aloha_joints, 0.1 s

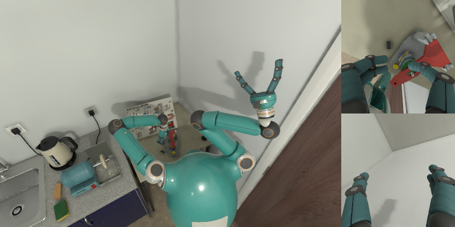R joints 159 -11 42 132 -32 -109 -12, 129 -207 1682, 63 14 77, -56 -61 56, 126, tips 0 -75 146, 12 74 147, -12 74 147. L joints 118 66 -102 123 -76 69 33, 383 155 975, 1 0 -100, 75 -67 0, 38, tips 0 28 130, 12 -27 130, -12 -27 131. Torso joints 469. Base. Camera -383 168 2045, 69 -6 -72, -14 -99 -5
[2.059, 1.154, -1.772, 2.138, -1.328, 1.204, 0.573, 0.30, 0.000, 0.028, 0.130, 0.012, -0.027, 0.130, -0.012, -0.027, 0.131, 2.769, -0.184, 0.729, 2.308, -0.552, -1.899, -0.205, 1.00, 0.000, -0.075, 0.146, 0.012, 0.074, 0.147, -0.012, 0.074, 0.147, 0.469, 0.000, 0.000, 0.000]

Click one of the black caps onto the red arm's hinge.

[2.059, 1.219, -1.798, 2.186, -1.339, 1.192, 0.865, 0.30, 0.000, 0.028, 0.130, 0.012, -0.027, 0.130, -0.012, -0.027, 0.130, 2.769, -0.184, 0.729, 2.308, -0.553, -1.899, -0.205, 1.00, 0.000, -0.075, 0.146, 0.012, 0.074, 0.147, -0.012, 0.074, 0.147, 0.469, 0.000, 0.000, 0.000]
